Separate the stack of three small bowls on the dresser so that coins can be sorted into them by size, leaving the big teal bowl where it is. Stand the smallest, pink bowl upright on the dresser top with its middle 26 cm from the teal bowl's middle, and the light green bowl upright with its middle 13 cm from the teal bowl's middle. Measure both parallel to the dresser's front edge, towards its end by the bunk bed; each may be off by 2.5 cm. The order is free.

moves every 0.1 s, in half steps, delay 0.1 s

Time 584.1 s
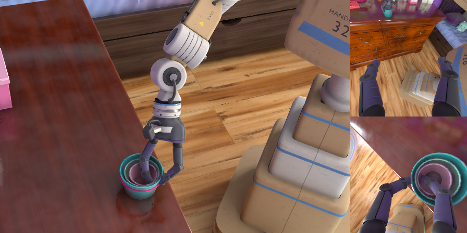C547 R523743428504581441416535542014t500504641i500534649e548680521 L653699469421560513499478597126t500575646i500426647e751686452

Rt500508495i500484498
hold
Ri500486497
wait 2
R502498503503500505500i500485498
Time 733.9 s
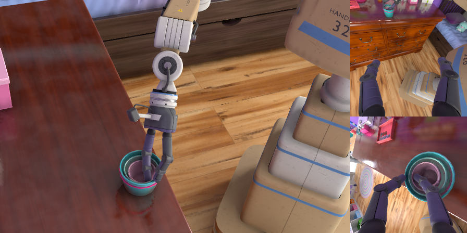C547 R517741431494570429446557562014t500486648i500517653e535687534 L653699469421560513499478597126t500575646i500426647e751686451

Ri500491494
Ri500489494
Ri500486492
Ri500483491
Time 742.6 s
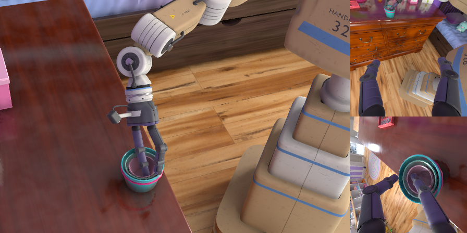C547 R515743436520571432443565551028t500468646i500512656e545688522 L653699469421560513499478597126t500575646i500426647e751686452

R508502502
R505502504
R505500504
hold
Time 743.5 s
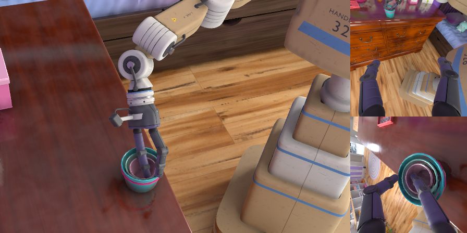C547 R515743435520571432443565550025t500472648i500513656e546688522 L653699469421560513499478597126t500575646i500426647e751686452

Ri500496499
Rt500511497i501493498
Ri501494498
Rt500511497i501495499
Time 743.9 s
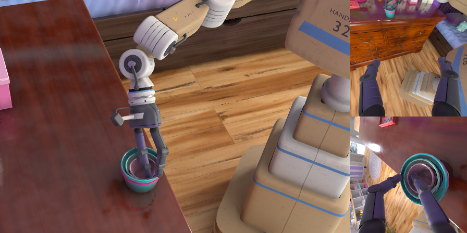C547 R516743435520570432443565550021t500476647i500513656e546688522 L653699469421560513499478597126t500575646i500426647e751686451

Ri501497500
Rt500512496i501497500
Ri502497499
Ri502497499
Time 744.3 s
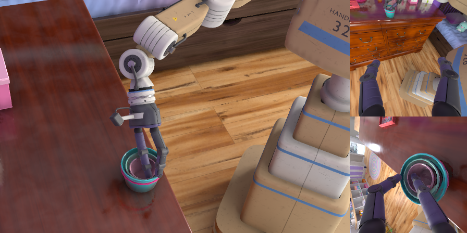C547 R516743435520570432443565550020t500476647i500513656e546688522 L653699469421560513499478597126t500575646i500426647e751686451

Ri502498499
Ri502498500
R501504509502502499500i502497500
R501504506503504498500i503497499
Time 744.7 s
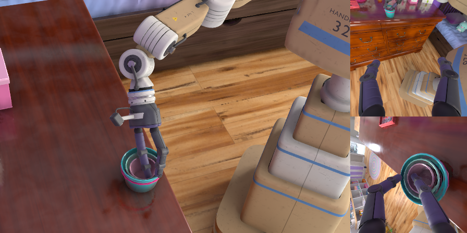C547 R516742435521570432444565550020t500477647i500513657e546688522 L653699469421560513499478597126t500575646i500426647e751686451

R503502505503504498500i503497499
R505502504504504500500i503498499
R507502503505502504500i503501500
R508500502505502504500i503501500
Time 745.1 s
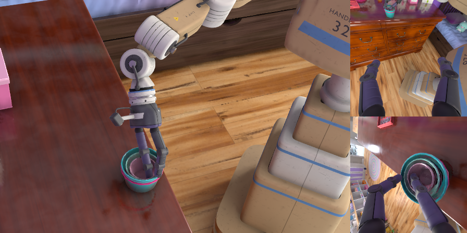C547 R516742435519572433445564553018t500478647i500512656e547687521 L653699469421560513499478597126t500575646i500426647e751686451

R508500502505502504500i504501500
R508500502t500508498i504500500
R507500503504500502500i504500500
R507500503505502504500i504499500
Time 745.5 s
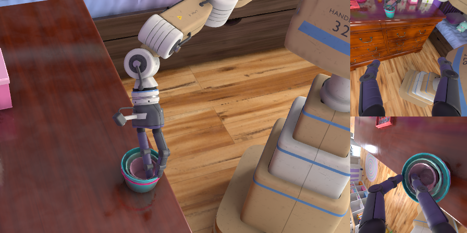C547 R516742434517574435444561555018t500480646i500514657e548686520 L653699469421560513499478597126t500575646i500426647e751686451

R507500503i504499500
R507500503501500502500i504499500
Ri504497499
Rt499505498i505496499
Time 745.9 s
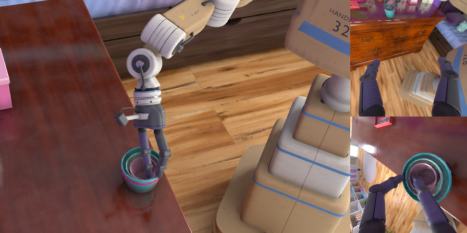C547 R517742434515575436443560556019t500481646i500517657e548686520 L653699469421560513499478597126t500575646i500426647e751686452

Ri505495499
R506502506501502502500i505495499
R508500505502502503500t499504499i505495499
R508500505504502502500t499504499i505495499
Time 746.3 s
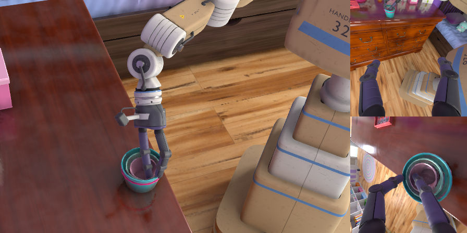C547 R517742434514575436443559557019t500481645i500517657e549685519 L653699469421560513499478597126t500575646i500426647e751686452

R507500503505502504500t499504499i505495499
R508500502506502506500t499504499i505495499e502496499
R509500504506502506500t499504499i506495499
R508500505504502507500t499504499i506495499
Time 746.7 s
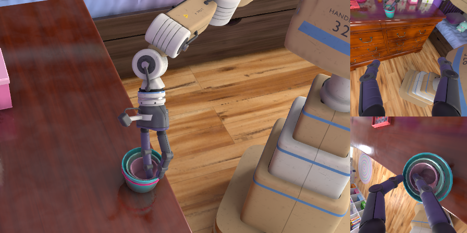C547 R517741434510578438441555560019t500482645i500517657e549684519 L653699469421560513499478597126t500575646i500426647e751686451

R507500503504502507500t499503499i506495499
R507498503506502506500t499503499i506495499
R507498503506502506500t499503499i506494499
R508498502504502507500t499503500i506495499
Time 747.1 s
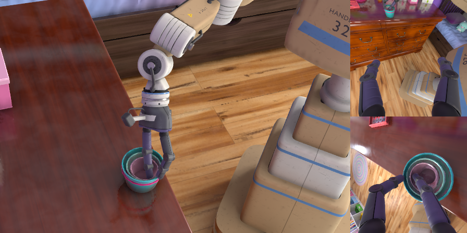C547 R518741433505580441440550562018t500482645i500517657e551683518 L653699469421560513499478597126t500575646i500426647e751686452

R509498504504504507500t499502500i506495499
R508498505505502504500t499502500i506495499
Rt499502500i506496499
R505498504501500502500t499502500i506496499
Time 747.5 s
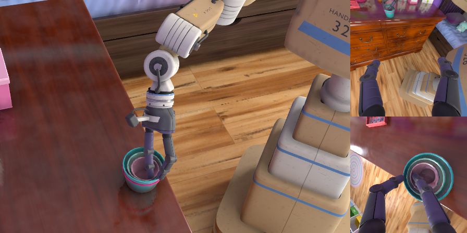C547 R518741433502582443439546564017t500483645i500517657e552682517 L653699469421560513499478597126t500575646i500426647e751686452

Rt499501500i506496500
Rt499501499i507496500
Rt499501499i507496499
Rt499500500i507498499 Li500502500
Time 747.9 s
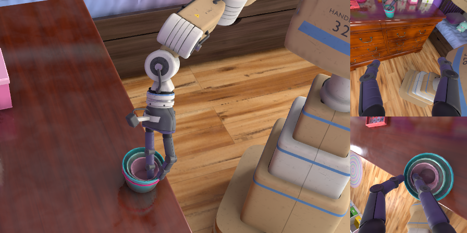C547 R518741433502582443439546565016t500483645i500516657e552682517 L653699469421560513499478597126t500575646i500426647e751686452

Rt499499500i507501500 Li500513501
Rt499500500i507504500 Li500528504
Rt499501500i507505500 Li500549503
Rt499501500i507505500 Li500545500
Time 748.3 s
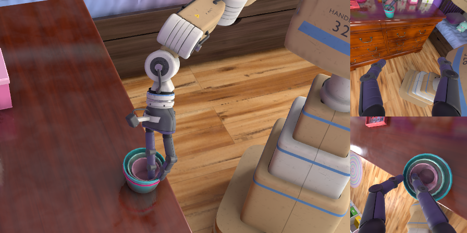C547 R518741433502582443439546565016t500481645i500514657e552682517 L653699469421560513499478597105t500574646i500453651e751686452

Rt499501500i507505500 Li500539496
Rt499501500i508506500
Rt499501500i508506500
Rt499501500i508506500
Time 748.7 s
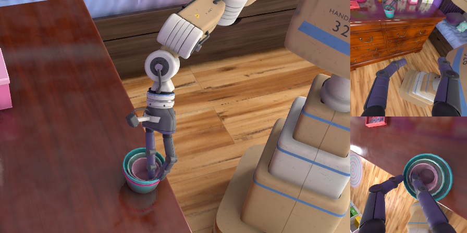C547 R518741433502582443439546564017t500482646i500515657e552682517 L653699469421560513499478597067t500575646i500491647e751686452

Rt499500500i508506500
Rt499500500i508506500
Rt499500500i508506500
Rt499500500i509507500
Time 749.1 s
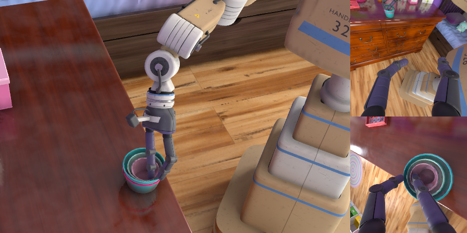C547 R518741433502582443439546564017t500482646i500516657e552682517 L653699469421560513499478597066t500575646i500492647e751686452

Rt499499500i509507500
Rt499499501i509508500
Rt499499501i509509500
Rt500510497i500496499 L503496505
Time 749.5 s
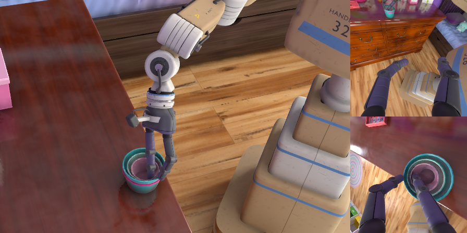C547 R518741433502582443439546565020t500481646i500518657e552682517 L653699469421560513499478597066t500575646i500492647e751686452

Rt500511497
hold
hold
Rt500507498
